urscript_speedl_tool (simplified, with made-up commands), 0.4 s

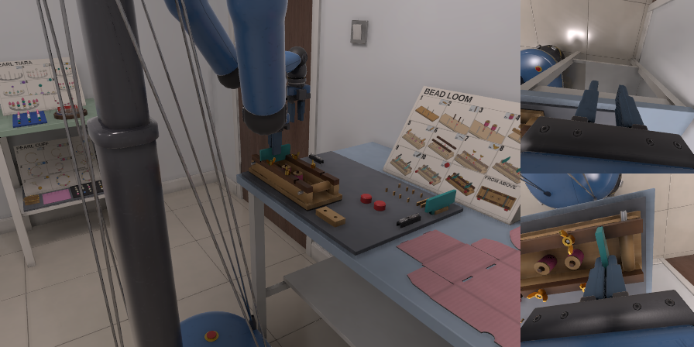R 37 416 1171, 1 100 0, -51 0 86, 7. L 127 395 1468, 0 100 0, 89 0 45, 29. Base. Camera 515, -1 39 92, 100 2 0

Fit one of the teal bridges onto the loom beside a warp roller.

right: speedl(in_tool([0.000, -0.001, 0.019, 0.00, 0.00, 0.00]), a=5)
right: rq_move(254)
left: speedl(in_tool([0.000, 0.000, 0.000, 0.00, 0.00, 0.00]), a=5)
left: rq_move(176)
set_base([0.000, 0.000, 0.000])
